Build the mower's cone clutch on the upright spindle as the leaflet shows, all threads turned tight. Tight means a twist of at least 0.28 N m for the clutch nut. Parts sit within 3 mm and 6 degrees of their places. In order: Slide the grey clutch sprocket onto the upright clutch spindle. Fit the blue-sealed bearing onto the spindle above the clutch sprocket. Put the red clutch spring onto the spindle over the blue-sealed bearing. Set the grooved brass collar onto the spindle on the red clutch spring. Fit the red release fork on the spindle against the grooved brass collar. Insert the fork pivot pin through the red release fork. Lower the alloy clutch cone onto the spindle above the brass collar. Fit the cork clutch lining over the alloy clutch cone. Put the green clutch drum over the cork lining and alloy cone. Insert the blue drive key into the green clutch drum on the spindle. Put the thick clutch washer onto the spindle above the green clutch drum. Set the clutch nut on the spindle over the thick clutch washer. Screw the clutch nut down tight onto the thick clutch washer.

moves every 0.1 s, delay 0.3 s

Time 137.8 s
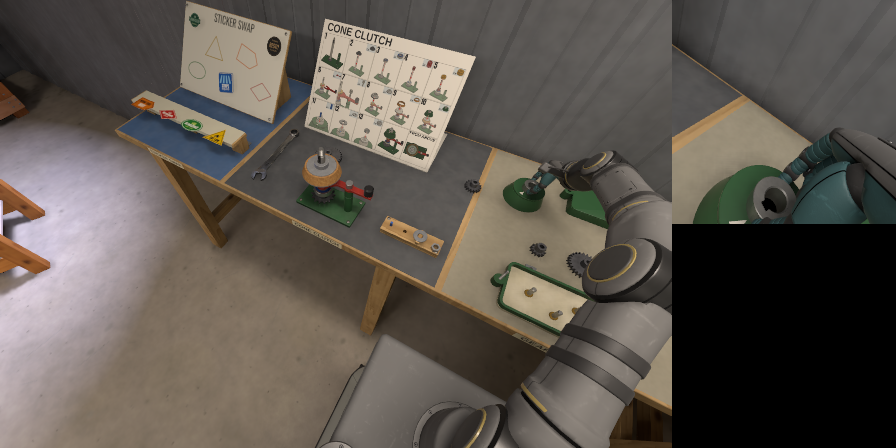C557 R628647378478597513550500587018t513517605i513561605m506537559e590580283

R496484499500498500500
R488478499500496500500m500500498
R475471499500493500500
R460465500500490500500
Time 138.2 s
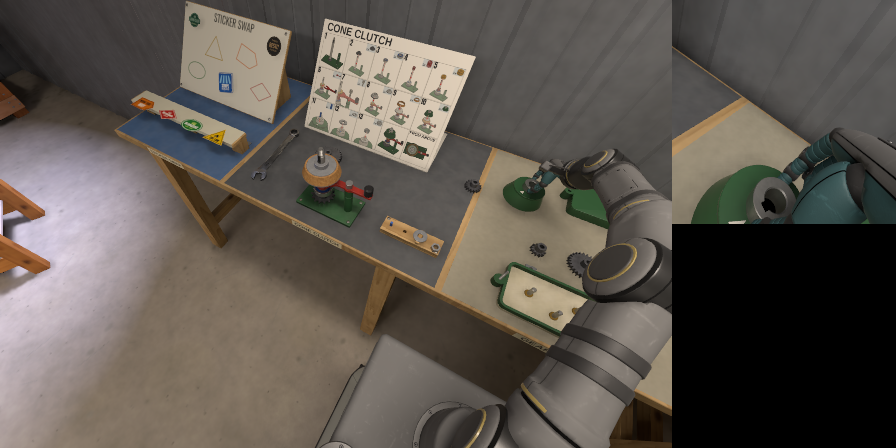C557 R628645378478597513550500587019t513517605i513561605m506537556e590580283

R447463499500489500500m500501498
R439463499500488500500
R435465498500489500500
R434467498500490500500
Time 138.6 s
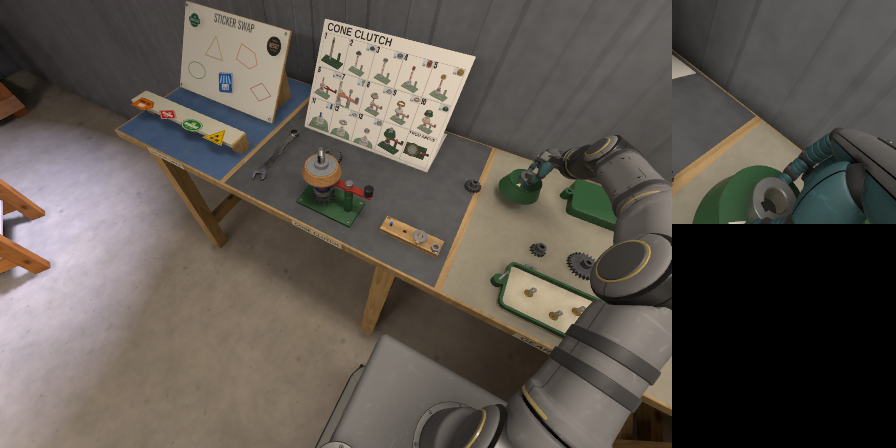C557 R620636378477597511543500590019t513517605i513560605m506537554e587574281

R432470498500491501500
R431473498500492501500
R430476498500493501500
R430478498500494500500
